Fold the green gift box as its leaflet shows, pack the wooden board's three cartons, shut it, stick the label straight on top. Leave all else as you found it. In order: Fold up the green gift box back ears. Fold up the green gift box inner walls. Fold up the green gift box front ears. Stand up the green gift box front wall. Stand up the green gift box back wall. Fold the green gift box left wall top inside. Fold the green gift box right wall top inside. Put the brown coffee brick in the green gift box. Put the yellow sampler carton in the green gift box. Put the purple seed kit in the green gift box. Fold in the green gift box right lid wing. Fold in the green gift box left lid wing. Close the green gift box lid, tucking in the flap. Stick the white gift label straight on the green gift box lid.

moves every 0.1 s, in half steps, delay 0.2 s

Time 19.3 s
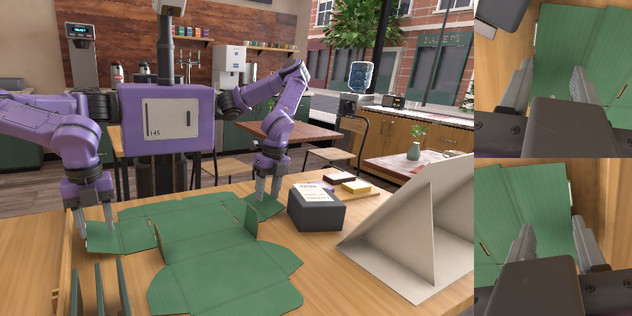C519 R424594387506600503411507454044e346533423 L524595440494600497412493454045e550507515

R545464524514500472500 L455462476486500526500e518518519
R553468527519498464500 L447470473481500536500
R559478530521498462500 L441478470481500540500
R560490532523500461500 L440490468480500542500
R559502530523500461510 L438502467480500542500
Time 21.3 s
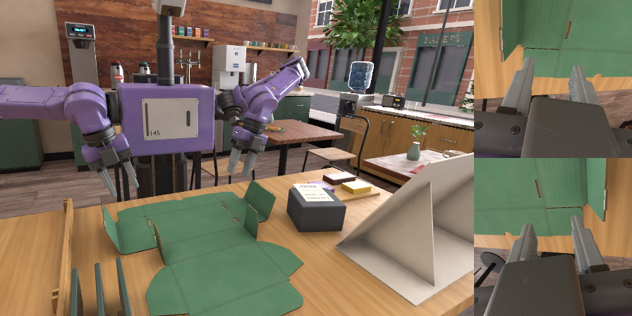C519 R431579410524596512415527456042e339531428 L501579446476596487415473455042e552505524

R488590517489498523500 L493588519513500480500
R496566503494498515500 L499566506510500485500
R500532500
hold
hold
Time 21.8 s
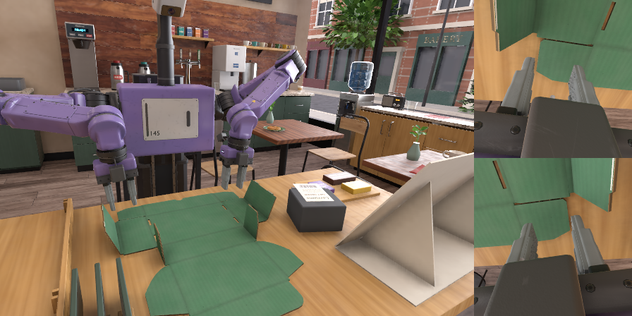C519 R427595416509599505412510454042e339533427 L498595453491600496412491454042e546500517

R500500502
R500504498 L500504498
R498518498500502500500 L501518496
R498532498 L501532496e504516482
R500536500 L501536496
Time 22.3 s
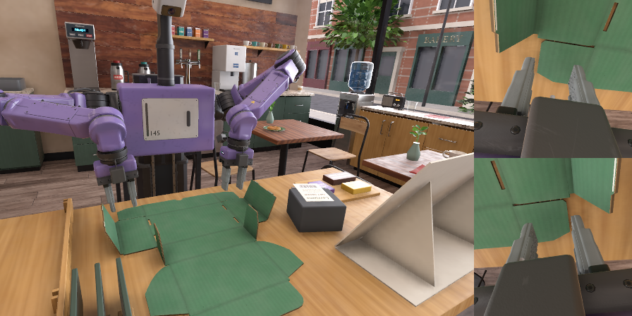C519 R427595416509600505412510454042e340533427 L498595454492600496412491454042e546500516

R502530500 L499530496
R509518505 L491518495
R515506508 L483506494
R515500508 L483500492
R511494506 L489494492
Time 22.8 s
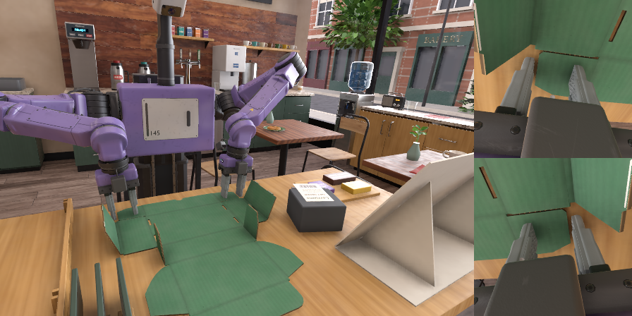C519 R428601417508600504411509455043e340535426 L498601453492600496412491454043e546502512

R512482504 L491482493
R513470508 L489470494497500504500
R517458512503500492500 L483458494495500509500
R522452515506500487500e491496505 L477452491492500513500
R532450518511500479500 L468448484489500523500e524512531
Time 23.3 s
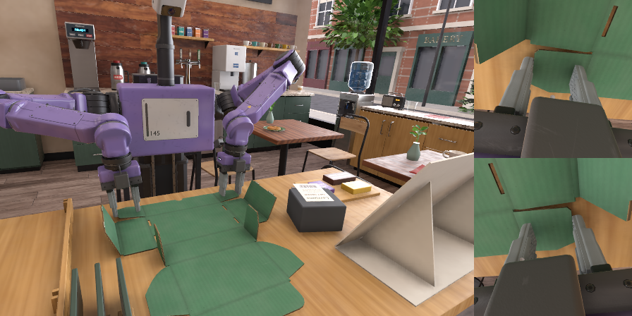C519 R429598417507600504411508454045e342533425 L497598452493600497412493454045e544500511

R541452522516500472500 L459450478486500528500e530522532
R551458527519500466500 L449456473483500534500
R559468530519500464500 L441468470483500536500
R558484532519500466500 L440484470483500536500
R559500530521500466489 L441500470483500534489
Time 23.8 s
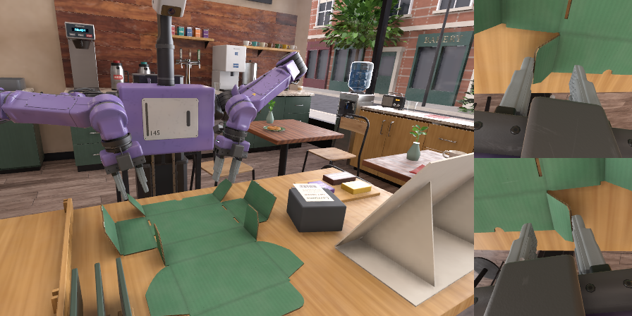C519 R436585420523597511414525456043e340532427 L490586449478597488414475455043e548501517

R557518530521500466500 L441518470485500534500
R557532530518500468500 L443532470486500532500
R551544527514500474500 L449546473486500528500e516550470
R545542522511500479500 L457542476487500522500
R536542521506500487500 L464542483
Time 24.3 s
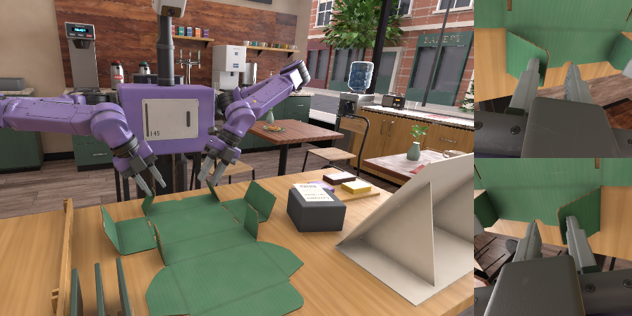C519 R448587427544586523423550461032e340536426 L477587442456587478423450460032e551508516

R528540516e518522488 L472540486
R517528508 L481528491
R506510503500500502500 L490510497500500498500
R496478497492500513500 L504478503506500487500
R487448494486500526500 L513448508514500474500
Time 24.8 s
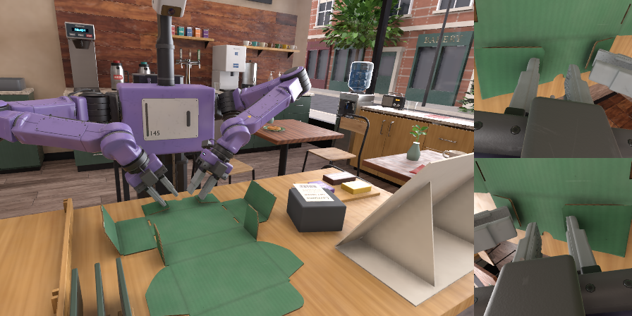C519 R455595430551582526427557462032e344541424 L471595439449582474427443462032e551513508

R473428488481500536500 L526428514519500464500e459426507
R462426481479496539500 L532426514519504460500e458434509
R458444480476466529500 L524442487505526466500e471468490
R460466483475432519525e515482496 L504462452489552476540
R462482483476408511500e509500495 L490482424480572485540
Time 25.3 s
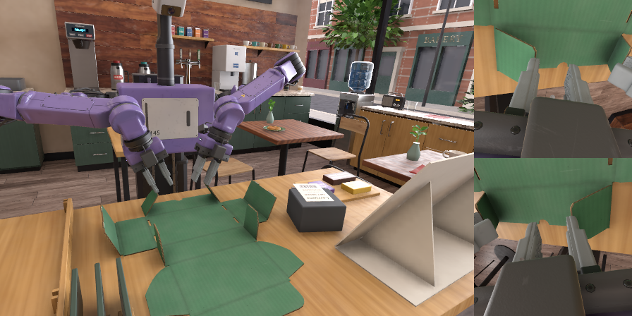C519 R450583428531594517418535456032e348531422 L475583441468593484416465458032e544502509

R462490483479400509540e509504495 L483494415475580489540
R462490485479400507525e506504497 L479502416475580489522
R461492487479400507500e504502499 L478510420473580488500
R461496487477400507500e502510498 L476520422473578488500
R464502485477400507500 L476532424473578488500
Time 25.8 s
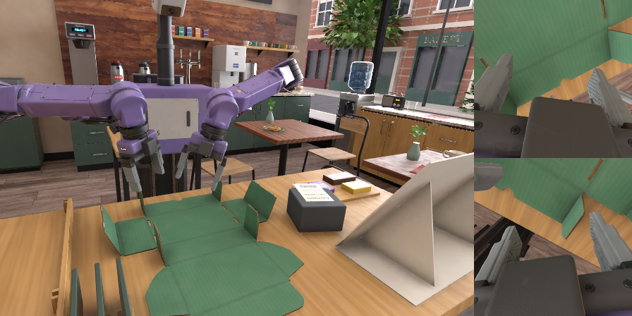C519 R441579424513598514466518408082e350529422 L473580424471595486405473515089e540508498

R466510485479400507500 L475544432473578488500
R470520486481406508500 L476556440473580488500
R479536491485436506500 L476566454473580488500e479570459
R490552497492468503500 L480572467475574491500e486570468
R498562500e498536498 L486570482483550494500e493558479
